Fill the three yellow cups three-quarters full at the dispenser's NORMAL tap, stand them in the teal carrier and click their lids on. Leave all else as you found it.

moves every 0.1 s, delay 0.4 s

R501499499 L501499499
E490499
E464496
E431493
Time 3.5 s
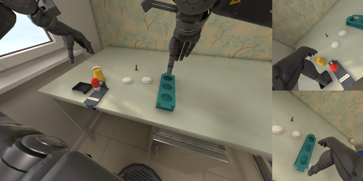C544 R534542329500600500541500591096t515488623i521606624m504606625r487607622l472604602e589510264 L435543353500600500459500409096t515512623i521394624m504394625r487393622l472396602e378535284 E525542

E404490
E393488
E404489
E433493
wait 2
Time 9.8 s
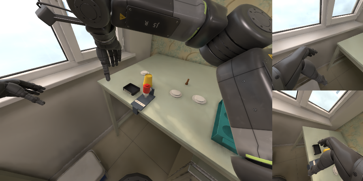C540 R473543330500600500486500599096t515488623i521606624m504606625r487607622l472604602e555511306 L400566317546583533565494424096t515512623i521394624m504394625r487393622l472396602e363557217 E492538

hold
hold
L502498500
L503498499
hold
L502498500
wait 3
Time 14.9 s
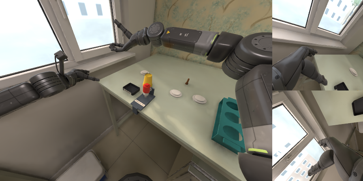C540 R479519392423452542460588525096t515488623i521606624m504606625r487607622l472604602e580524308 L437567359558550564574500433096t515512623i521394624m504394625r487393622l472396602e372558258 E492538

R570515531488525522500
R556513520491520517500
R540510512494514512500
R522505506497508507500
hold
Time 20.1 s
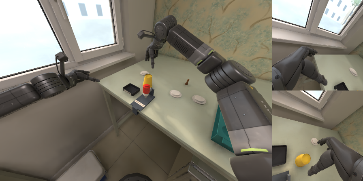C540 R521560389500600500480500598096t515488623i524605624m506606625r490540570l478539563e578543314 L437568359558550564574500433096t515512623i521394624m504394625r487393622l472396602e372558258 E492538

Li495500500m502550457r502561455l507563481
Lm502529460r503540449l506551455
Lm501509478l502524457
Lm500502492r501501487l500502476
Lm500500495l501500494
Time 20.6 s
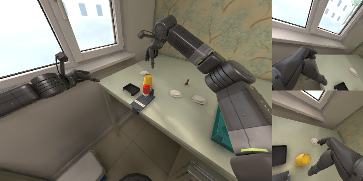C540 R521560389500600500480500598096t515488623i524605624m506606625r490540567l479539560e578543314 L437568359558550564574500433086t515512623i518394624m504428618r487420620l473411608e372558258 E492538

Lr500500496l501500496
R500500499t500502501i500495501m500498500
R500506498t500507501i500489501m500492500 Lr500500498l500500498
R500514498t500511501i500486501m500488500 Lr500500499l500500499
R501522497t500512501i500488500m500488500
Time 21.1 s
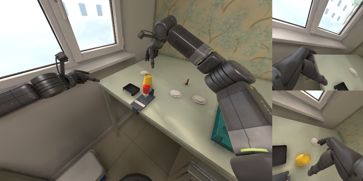C540 R521560389500600500480500598096t515488623i524605624m506606625r490540566l479539560e578543314 L437568359558550564574500433072t515512623i515395624m506456576r490460570l479461563e372558258 E492538

R500526496t500513500i500491500m500488500
R500523496t500507500i500496500m500494500
R500517497t500505500i500497500m500495500
R500508498t500503500i500499500m500499500
Rt500512500i500495500m500495500r500501498l500501498
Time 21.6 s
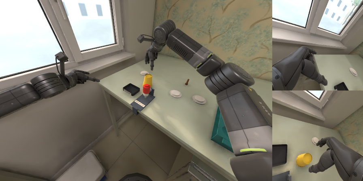C540 R521566388500600500480500598077t515500624i524590626m506594625r490540566l479539560e581547314 L437568359558550564574500433072t515512623i515395624m506456575r490460566l479461560e372558258 E492538

Rt500501500i500500499m501500500r500501500l500500499
Rt500509500i500495500m500494500r500500499l500500499
R501499499t500496500i500502500m500499500r500500501l500500501
hold
R501501499
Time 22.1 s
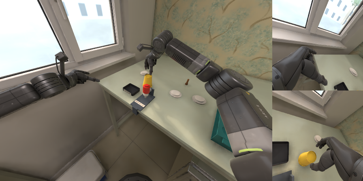C540 R521572387500600500480500598059t515511625i524584626m506586625r490540565l479539559e582550314 L437568359558550564574500433072t515512623i515395624m506456575r490460566l479461560e371558258 E492538

R501510499i500501500
R501520500500500501500
R501526500
R501527499
R501524499
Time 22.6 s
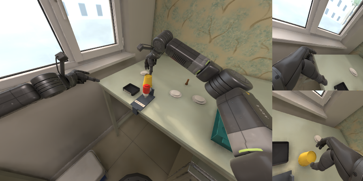C540 R521573388500600500480500598061t515509625i524585625m506585625r490540566l479539560e582551314 L437568359558550564574500433072t515512623i515395624m506456575r490460566l479461560e372558258 E492538

R501520499
R500512499
hold
hold
hold
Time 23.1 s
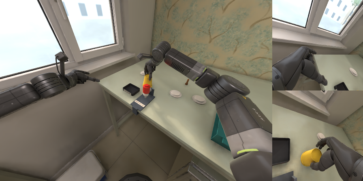C540 R521585388499600500480500598062t515509625i524585625m506585625r490540566l479539560e584558313 L437568359558550564574500433072t515512623i515395624m506456575r490460566l479461560e371558258 E492538

R501496499t500501500i500498500m500498500 L501498499t500498501i500506502
R501493499t500505500i500495500m500495500 L501497499t500493502i500510502
R501491499 L501495499i500508502
R500491499i500495500m500495500 L500495499t500496501i500506501m500500498r500499499l500499499
R500491499t500504500i500495500m500495500e499492501 L500494499i500500499m500500499r500499500l500499500
R500491499t500504500i500495500m500495500 L501494499t500498499i500501499
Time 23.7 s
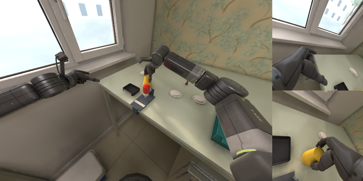C540 R521587388499600500480500598060t515509625i524585625m506584625r490540566l479539560e584558313 L437568359558550564574500433070t515512623i515397625m506456575r490460566l479461560e372558258 E492538

R501491499t500499500i500495500m501500500 L501494499t500497499
R501489499t500502500i500499500m500499500 L501492499t500496500l500501500
R501488498t500504500r500500498l500500498 L500493499m500500501
R500486498t500506500m500497500r500500497 L501493498
R500482499m500498499l500500497 L501492498
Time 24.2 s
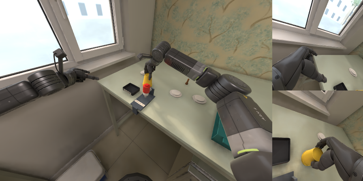C540 R521582388499600500480500598049t515513625i524578626m506577626r490540566l479539560e584554313 L437565359558550564574500433059t515505625i515405625m506456574r490459566l479460560e372557258 E492538

R500478499i500497499m500497499r500500497 L501491499
R501473499 L500491499
R501468498 L501491499
R501462496501501502500 L501491499
R500458493503503505500 L501491499
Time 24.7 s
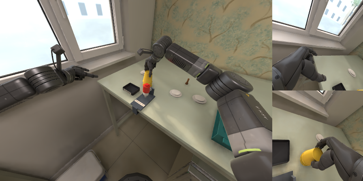C540 R521576387499600500480500598049t515514625i524578626m506577625r490540563l479539557e583551314 L437562359558550564574500433056t515502625i515405625m506456574r490459566l479461560e372556259 E492538

R500465488505505510500 L500491499
R500477483506507515500e523501491 L500492498
R501484481507508517500 L501493499
R501486480507508517500 L501493499
R500486480507507517500 L501493499
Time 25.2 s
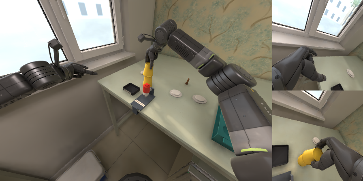C540 R520559386495600502483497598047t515514625i524576625m506577625r491540562l478539556e582544313 L437558359558550564574500433056t515502625i515405625m506456574r490459566l479461560e372554259 E492538

R499486480507507517500 L500494499
R498487480507507517500 L500495499
R498487481507507517500 L501495499
R499487481507507517500 L501495499
R499488482506507516500 L501496499
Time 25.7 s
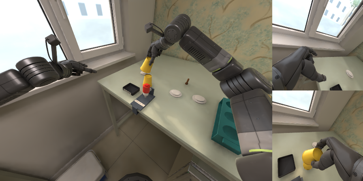C540 R519551378468593517498482598047t515515625i524576625m506576625r491540562l478539556e595549308 L437555359558550564574500433056t515502625i515405625m506456574r490459566l479461560e372553260 E492538

R499490485505506512500 L500497499
R499493490504504509500 L500497499
R499495494502502505500
hold
hold
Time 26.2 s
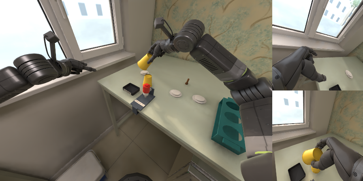C540 R517545370447579532517473595047t515515625i524576625m506576625r491540562l478539556e602554303 L437554359558550564574500433056t515502625i515405625m506456574r490459566l479461560e372553260 E492538

hold
hold
hold
L500499497
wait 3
L500499499
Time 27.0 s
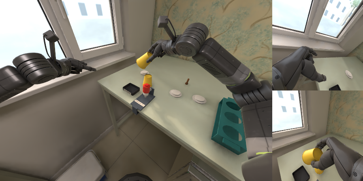C540 R517543368443574535521472594046t515515625i524576625m506576625r491540562l478539556e603555303 L437553359558550564574500433056t515502625i515405625m506456574r490459566l479461560e372553260 E492538

B497498499
B493494498
B487489496
B481485494
B475481493
B470477492
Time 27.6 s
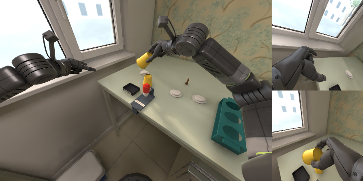C540 R517543368443575535521472594046t515515625i524576625m506576625r491540562l478539556e604555302 L437554358558550564574500433056t515502625i515405625m506456574r490459566l479461560e373553259 E492538

B465473490
B461470488
B456466487
B453464486
B450461485
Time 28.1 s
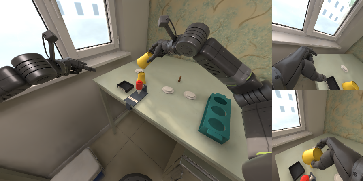C540 R517543367443575535521472594046t515515625i524576625m506576625r491540562l478539556e606555300 L437553358558550564574500433056t515502625i515405625m506456574r490459566l479461560e374553258 E492538

B446459484
B443457484
B443456484
B442455483
B440454482
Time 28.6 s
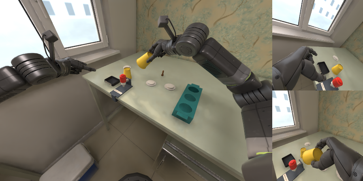C540 R517543367443575535521472594046t515515625i524576625m506576625r491540562l478539556e607555299 L437553358558550564574500433056t515502625i515405625m506456574r490459566l479461560e376553257 E492538

B441455482
B440454483
B441455483
B443456484
B444457483
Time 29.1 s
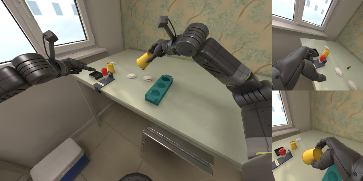C540 R517543368443574535521472594046t515515625i524576625m506576625r491540562l478539556e606555299 L437553358558550564574500433056t515502625i515405625m506456575r490459566l479461560e375553258 E492538

B446459484
B450462485
B454464487
B457467488
B462471489
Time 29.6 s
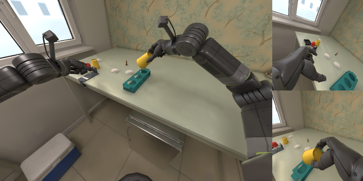C540 R517543368443574535521472594046t515515625i524576625m506576625r491540562l478539556e606555300 L436553359558550564574500433056t515502625i515405625m506456574r490459566l479461560e375553258 E492538

B466474490
B471477491
B477482493
B482486495
B487490496
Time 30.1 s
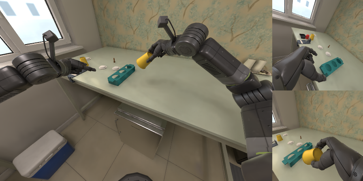C540 R517543368443574535521472594046t515515625i524576625m506576625r491540562l478539556e604555301 L436553359558550564574500433056t515502625i515405625m506456574r490459566l479461560e373553259 E492538

B493494498
B498497499
B499496499
R499500501 B498492498
B497487497
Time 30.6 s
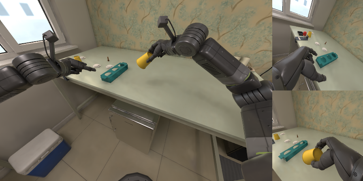C540 R517543368443574535521472594046t515515625i524576625m506576625r491540562l478539556e603555303 L436553359558550564574500433056t515502625i515405625m506456574r490459566l479461560e372553260 E492538

B495482496
B493477494
B492472493
B492468492
B491465491
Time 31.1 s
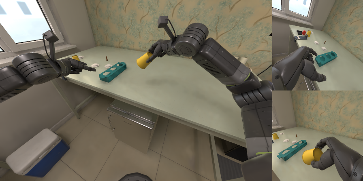C540 R517543368444575535521472594046t515515625i524576625m506576625r491540562l478539556e606555302 L437554358558550564574499433056t515502625i515405625m506456574r490459566l479461560e374553260 E492538

B489460490
B488456489
B487453488
B486449487
B485445487
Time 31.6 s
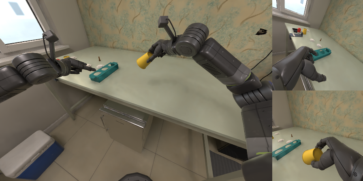C540 R517543368443575535521472594046t515515625i524576625m506576625r491540562l478539556e606555302 L437553358558550564574500433056t515502625i515405625m506456574r490459566l479461560e375553260 E492538

B485443486
B483439485
B483437484
B482435484
B481432483
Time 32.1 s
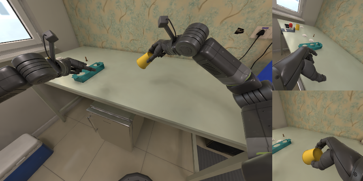C540 R517543368443575535521472594046t515515625i524576625m506576625r491540562l478539556e607555302 L437553358558550564574500433056t515502625i515405625m506456574r490459566l479461560e376553260 E492538

B481432483
B481429482
B480428482
B480428482
B480428482
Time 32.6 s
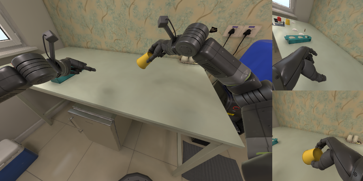C540 R517543368443575535521472594046t515515625i524576625m506576625r491540562l478539556e608555301 L437553358558550564574500433056t515502625i515405625m506456574r490459566l479461560e376553260 E492538

B480428482
L498499499 B479426481
B479427482
B480428482
B481430483
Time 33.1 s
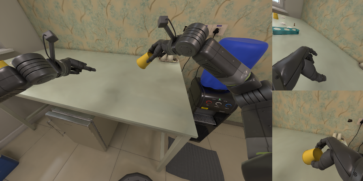C540 R517543368443574535521472594046t515515625i524576625m506576625r491540562l478539556e608555301 L437553358558550564574500433056t515502625i515405625m506456575r490459566l479461560e376553260 E492538

B481431482
B481432483
B482434483
B483437484
B483439485
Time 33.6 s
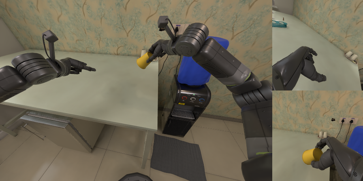C540 R517543368443574535521472594046t515515625i524576625m506576625r491540562l478539556e603555303 L436553358558550564574500433056t515502625i515405625m506456574r490459566l479461560e372553260 E492538

B484443486
B485444486
B486449487
B487452488
B488456489
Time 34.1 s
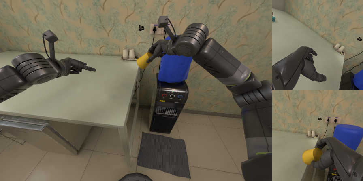C540 R517543368443574535521472594046t515515625i524576625m506576625r491540562l478539556e606555302 L436553358558550564574500433056t515502625i515405625m506456575r490459566l479461560e375553260 E492538

B489459490
B490464491
B491468492
B493473493
B494477495
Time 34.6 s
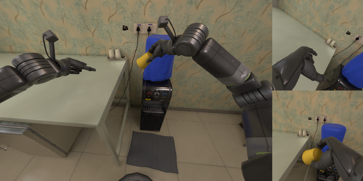C540 R517543368443574535521472594046t515515625i524576625m506576625r491540562l478539556e605555302 L436553359558550564574500433056t515502625i515405625m506456574r490459566l479461560e374553260 E492538

B495481496
B497486497
B498491497
hold
hold
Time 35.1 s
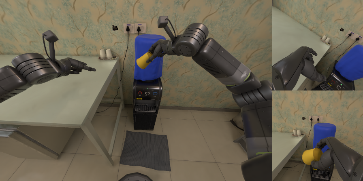C540 R517543368443574535521472594046t515515625i524576625m506576625r491540562l478539556e604555303 L436553359558550564574500433056t515502625i515405625m506456575r490459566l479461560e373553260 E492538

hold
B500499500
B500493502
B500484506
B500475510
